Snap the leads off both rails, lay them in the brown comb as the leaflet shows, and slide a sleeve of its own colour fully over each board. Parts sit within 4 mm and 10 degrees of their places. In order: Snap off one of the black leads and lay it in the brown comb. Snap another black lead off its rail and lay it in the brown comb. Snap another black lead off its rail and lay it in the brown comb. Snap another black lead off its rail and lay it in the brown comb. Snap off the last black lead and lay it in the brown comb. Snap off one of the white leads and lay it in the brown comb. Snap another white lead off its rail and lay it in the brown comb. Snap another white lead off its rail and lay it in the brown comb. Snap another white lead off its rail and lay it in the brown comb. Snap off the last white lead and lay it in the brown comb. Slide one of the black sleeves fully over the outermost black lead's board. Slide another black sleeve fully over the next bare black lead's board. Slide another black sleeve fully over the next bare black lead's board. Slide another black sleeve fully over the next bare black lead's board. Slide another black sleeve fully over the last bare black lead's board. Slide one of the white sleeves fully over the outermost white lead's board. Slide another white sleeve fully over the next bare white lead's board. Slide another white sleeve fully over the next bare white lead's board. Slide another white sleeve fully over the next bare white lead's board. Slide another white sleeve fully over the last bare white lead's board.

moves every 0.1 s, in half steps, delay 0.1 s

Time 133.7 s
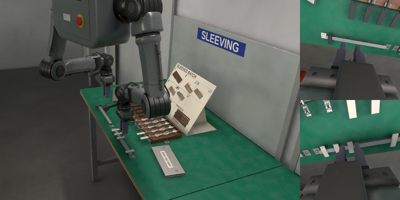C524 R478691576500600500542500409024e514613499 L446675651500600500542500409023e397611576

hold
hold
R493510498
R485520494e516500516
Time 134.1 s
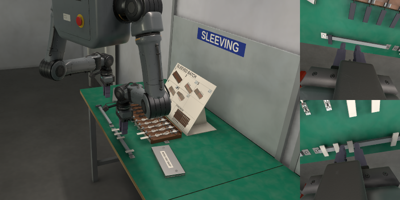C524 R477692576500600500542500409024e515613499 L446675651500600500542500409023e397611576

R483528493e520500521
R487530494
R492526496
R495518498
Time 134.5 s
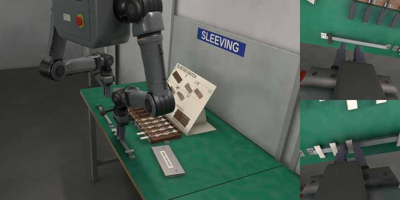C524 R474698574500600500542500409024e518613503 L446675651500600500542500409023e396611576

hold
R500502500
R500502500500500500477
hold
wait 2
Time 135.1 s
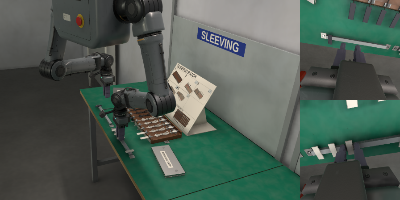C524 R474698574500600500542500409023e518613504 L446675651500600500542500409023e397611576

hold
hold
hold
hold
R501488502
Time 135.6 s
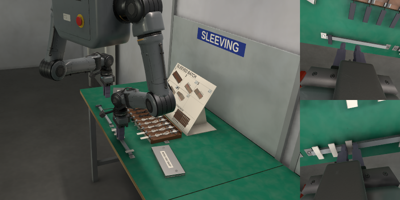C524 R474698574500600500542500409016e518613504 L446675651500600500542500409023e397611576

R506476506
R523478530
R541488552
R546496554
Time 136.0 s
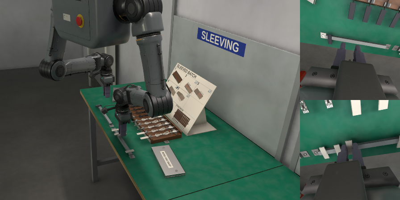C524 R479694581500600500542500409016e514614504 L446675651500600500542500409023e397611576

R543500540
R538502525
R531500517e506500513
R518500509
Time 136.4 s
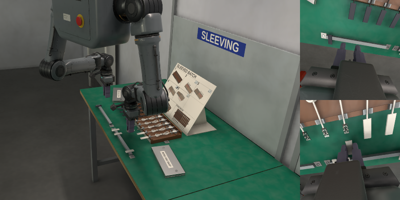C524 R487694587500600500542500409016e513615508 L446675651500600500542500409023e397611576

hold
hold
hold
R505500502
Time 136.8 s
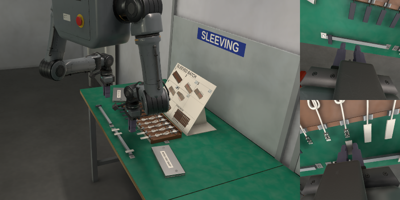C524 R488694588500600500542500409016e513615508 L446675651500600500542500409023e397611576

R510500503
R510500505
R508500504
R506500504
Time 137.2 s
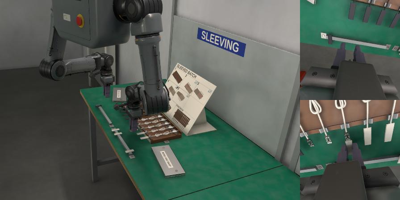C524 R490694589500600500542500409016e513615509 L446675651500600500542500409023e397611576

R504500501
hold
R503502501
R508502504
